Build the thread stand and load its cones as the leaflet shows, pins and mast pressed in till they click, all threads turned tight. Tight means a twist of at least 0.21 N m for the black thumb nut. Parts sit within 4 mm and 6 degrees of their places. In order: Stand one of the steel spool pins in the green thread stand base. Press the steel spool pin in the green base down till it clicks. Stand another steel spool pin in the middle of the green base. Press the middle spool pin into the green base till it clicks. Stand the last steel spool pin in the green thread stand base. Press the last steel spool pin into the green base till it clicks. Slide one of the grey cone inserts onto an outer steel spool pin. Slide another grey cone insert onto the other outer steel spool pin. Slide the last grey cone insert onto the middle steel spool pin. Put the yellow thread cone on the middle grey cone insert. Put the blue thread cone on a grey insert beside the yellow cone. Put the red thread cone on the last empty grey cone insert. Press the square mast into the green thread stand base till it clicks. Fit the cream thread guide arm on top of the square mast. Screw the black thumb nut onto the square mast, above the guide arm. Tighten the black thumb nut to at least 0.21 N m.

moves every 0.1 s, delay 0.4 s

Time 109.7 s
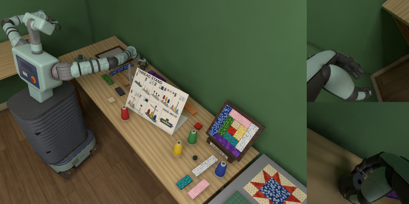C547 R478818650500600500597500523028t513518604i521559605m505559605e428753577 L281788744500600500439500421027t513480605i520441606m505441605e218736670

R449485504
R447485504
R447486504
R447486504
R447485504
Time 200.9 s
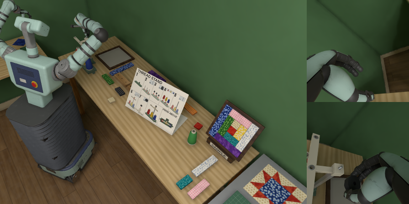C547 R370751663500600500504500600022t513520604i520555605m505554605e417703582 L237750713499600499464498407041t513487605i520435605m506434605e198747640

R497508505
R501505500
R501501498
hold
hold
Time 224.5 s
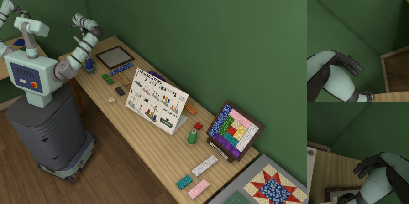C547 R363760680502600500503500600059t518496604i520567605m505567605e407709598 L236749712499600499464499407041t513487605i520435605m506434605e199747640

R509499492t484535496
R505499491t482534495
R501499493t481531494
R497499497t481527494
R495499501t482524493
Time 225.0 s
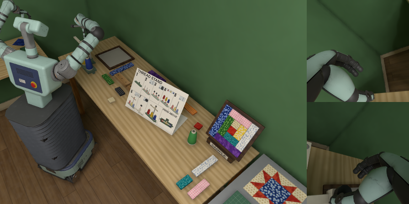C547 R366760678502600500504500600051t527503604i520567605m505567605e411709595 L236750713499600499464498407041t513487605i520435605m506434605e199747640

R494499506t485521494
R496498510t486520494
R499498513
R503499516t491522494
R507499516t493526494
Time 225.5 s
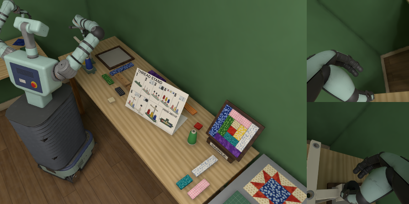C547 R362760675502600500504500600038t515516604i520567605m505567605e409708595 L236750713499600499464498407041t513487605i520435605m506434605e199747640

R512499514
R517499512t494535493
R519500508t493539493
R520500505t490542492
R519500501t488543491
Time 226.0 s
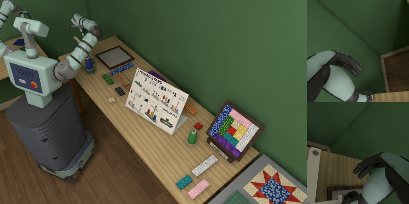C547 R361760679501600500504500600053t510501604i520567605m505567605e407709598 L236749712499600499464499407041t513487605i520435605m506434605e199747640

R516500497t486543491
R513500495t483542490
R509500495
R504500496t480535489
R499500499t480532489
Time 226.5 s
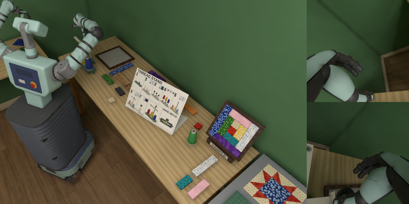C547 R365760678501600500505500600051t523503604i520567605m505567605e410709595 L235750712499600499464499407041t513487605i520435605m506434605e199747640

R494500504t487531489
R487499506t498518492
R487497505t501496502
R491496504t507478509
R495497497t509474509
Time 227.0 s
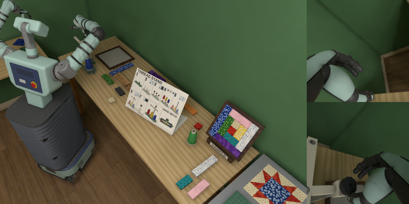C547 R366761675501600500504500600021t499533598i520567605m505567605e410708594 L238750713498600499464498407041t513487605i520435605m506434605e199747641

R496499489t508480506
R501501485t506479505
R507502483t505475505
R514501487t504475503
R515500492t502483500
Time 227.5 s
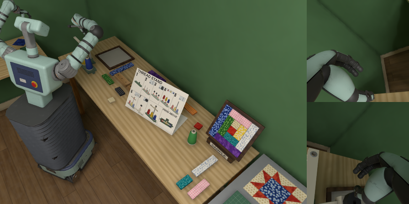C547 R360760678502600500503499600021t507533599i520567605m505567605e407707596 L236750713499600499464498407041t513487605i520435605m506434605e198747640

R509500496t500498500
Rt498505500
R500498499t498507500
hold
Rt499502500
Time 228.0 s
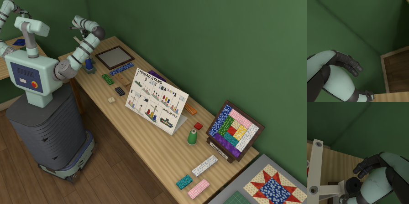C547 R364761672501600500503500600049t515505604i520567605m505567605e412708592 L237750713499600499464498407041t513487605i520435605m506434605e198747640

R501498498
R500498500
R495498507
R491498513
R492498514
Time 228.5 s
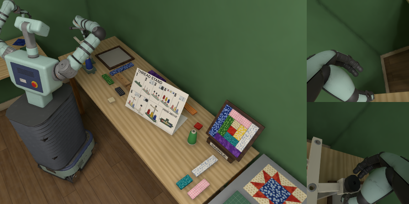C547 R364760672502600500503500600043t513511604i520567605m505567605e412707592 L237750713499600499464498407041t513487605i520435605m506434605e198747640

R495498512
R501498511t500505500
R505499511t499508500
R510499509t497510500
R514499505t495511499
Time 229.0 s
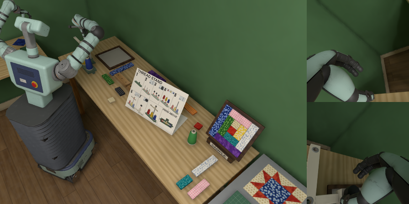C547 R361760677502600500504500600048t513506604i520567605m505567605e407708597 L236750713499600499464498407041t513487605i520435605m506434605e198747640

R516499500t494510499
R517500495t490507499
R514500489t488500500
R508499485t488495501
R501500484t488490501
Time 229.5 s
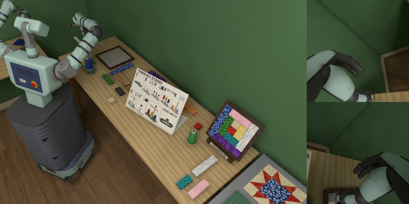C547 R363760682502600500504500600040t523514604i520567605m505567605e407710598 L236750713499600499464498407041t513487605i520435605m506434605e198747640

R496500485t491486502
R492499489t496486501
R489499494t498490500
R488499498t501493500
R490499502t503496500
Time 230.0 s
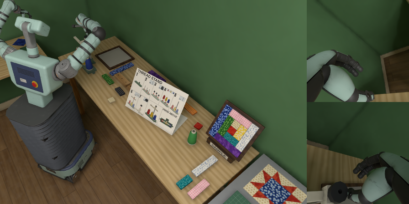C547 R368760677502600500504500600033t506521603i520567605m505567605e411709594 L237750713499600499464498407041t513487605i520435605m506434605e198747640

R493498507t505499501
R495498509t507503501
R499498511t509508501
R503499511t510512501
R508499511t509516501
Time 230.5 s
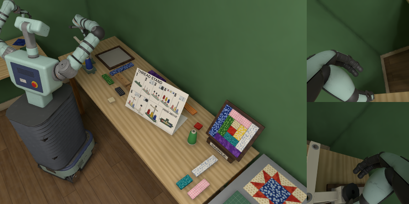C547 R362760676502600500503500600050t503504603i520567605m505567605e408708596 L237750713499600499464498407041t513487605i520435605m506434605e198747640

R512499510t507519501
R513500506t502523500
R514500502t500527500
R513500497t497531499
R510500494t493533498
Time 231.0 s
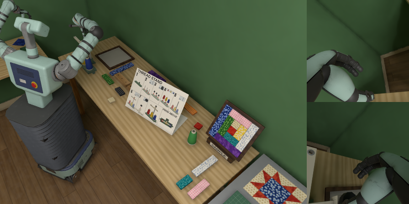C547 R363760680502600500503500600060t516494604i520567605m505567605e407710598 L237749712499600499464499407041t513487605i520435605m506434605e199747640

R506499492t491534497
R503499491t489534496
R499499493t488531495
R495499497t487527494
R492499502t487524494
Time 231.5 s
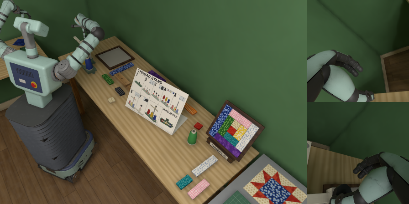C547 R366760678501600500504500600052t527502604i520567605m505567605e411709595 L236750713499600499464498407041t513487605i520435605m506434605e199747640

R492499506t489521494
R495499510t491520494
R496499512t494521495
R496499506
R496499497
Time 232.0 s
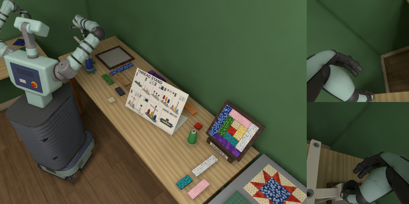C547 R362760675502600500504500600039t514515604i520567605m505567605e409708595 L237750713499600499464498407041t513487605i520435605m506434605e199747640

R501499492
R506499490t505522496
R512498491t505518496
R514498494t503514497
R511498497t501509498
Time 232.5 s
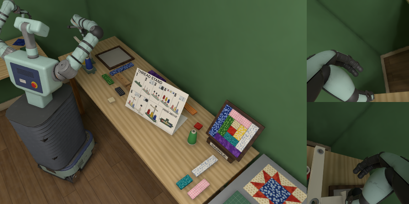C547 R360760675502600500504500600039t504515603i520567605m505567605e408708596 L237750713499600499464498407041t513487605i520435605m506434605e199747640

Rt499505499
Rt497502499
Rt495500500
R501499499t494498500
Rt493496500
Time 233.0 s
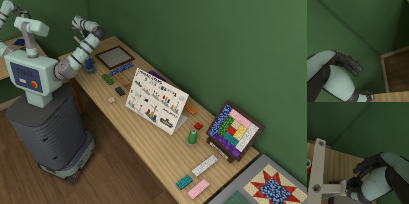C547 R363760672502600500503500600029t515525603i520567605m505567605e412708592 L236750713499600499464498407041t513487605i520435605m506434605e198747640

Rt494495500
Rt496494500
R501498498t499494500
Rt503494501
hold
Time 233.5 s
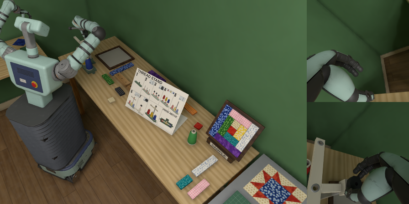C547 R363761672502600500503500600034t511521603i520567605m505567605e412708592 L237750713499600499464498407041t513487605i520435605m506434605e198747640

Rt503495501i500503500m500503500
hold
Rt501497500
hold
hold
